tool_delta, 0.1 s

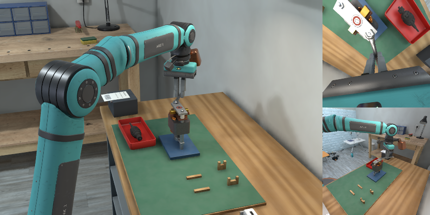R 66 542 1264, 0 100 0, -96 0 30, 10. Camera 728, 0 43 90, 100 1 0

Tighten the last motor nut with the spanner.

R500493500500500512490
